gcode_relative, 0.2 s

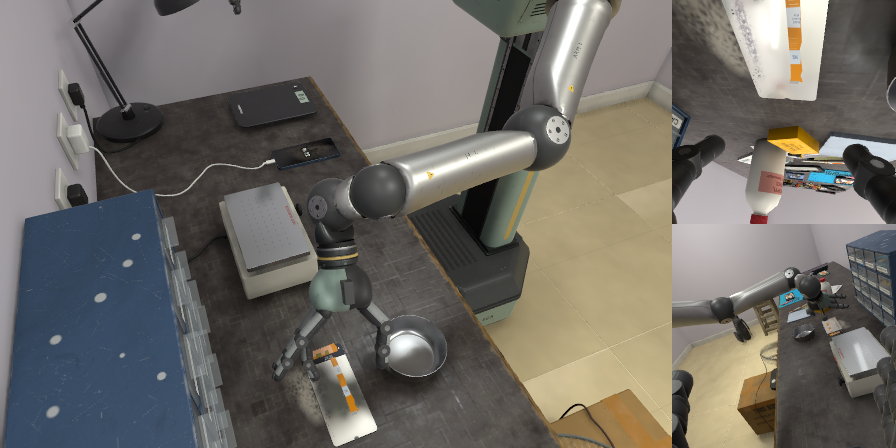R 566 -106 374, -4 99 -14, 96 0 -29, 126, tips 0 -75 145, 23 74 147, 0 74 147, -23 74 147. L 663 599 92, 15 66 -74, -99 15 -7, 83, tips 0 52 145, 23 -99 132, 0 -50 147, -23 -103 129. Camera 799 899 734, -25 -64 -72, -93 36 0

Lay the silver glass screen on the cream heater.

T1 G91 G1 X0.0 Y-0.7 Z-0.1
T2 G91 G1 X10.6 Y-22.2 Z-21.2 A-4.9 B2.9 C4.8 S84.1
